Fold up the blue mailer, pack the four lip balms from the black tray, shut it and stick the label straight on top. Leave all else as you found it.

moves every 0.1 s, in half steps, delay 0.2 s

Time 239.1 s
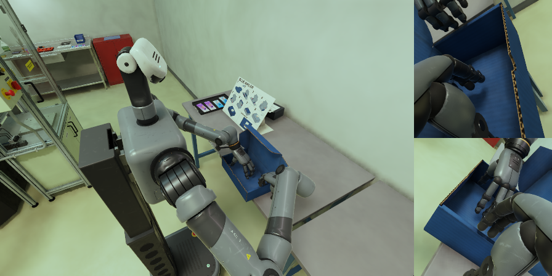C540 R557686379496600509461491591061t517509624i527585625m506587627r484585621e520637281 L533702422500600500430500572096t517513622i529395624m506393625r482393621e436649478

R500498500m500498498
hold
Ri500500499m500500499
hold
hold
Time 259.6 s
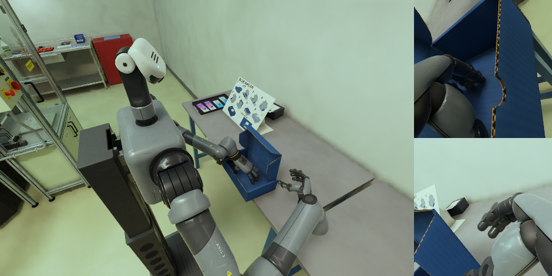C540 R576666380453539579583490554060t517508623i527584625m506585625r484585621e507641275 L539708416512598512420502560096t517509622i529398624m506393624r482393621e436658467

hold
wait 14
R494504485490488494500t500502500i500499500m500499500r500499500
R487506470482478488500t500503500i500498500m500498500r500498500
R488506466479474485500t500506500i500497500
R486506466479474485500t500502500m500498500r500498500
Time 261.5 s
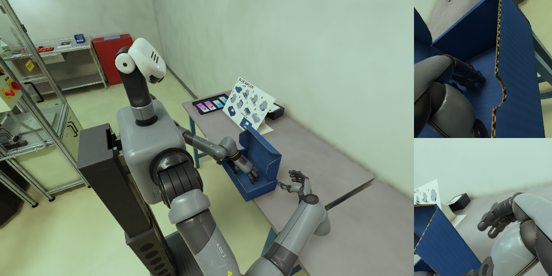C540 R575667377450544574580490560059t517509623i527584625m506585625r484584621e508640274 L539708415512598512420502560096t517509622i529398624m506393624r482393621e436658467

R486506466479474485500t500505500i500497500
R484506467479474485500t500510500i500494500m500496500r500498500
R484506467478474488500t500502500i500499500m500499500 Lt501499500
R485506469478472488500t500505500i500496500m500497500r500498500
R483506478481474485500t500496500i500501500m500499500
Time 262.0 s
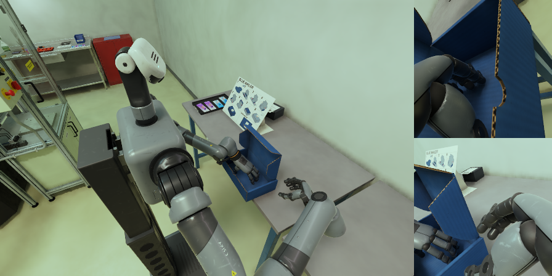C540 R570669366442565550561494579045t517518624i526578625m506581625r484582621e511633271 L539708415512598512420502560096t517509622i529398625m506393624r482393621e436658467

R482508487484474482500m500498500r500498500
R480508502489474476500i500501500
R477508513492476473500t500499500r500498500
R476508517495476474500i500499500m500499500
R476510517495476474500i500499500r500498500 L495512505
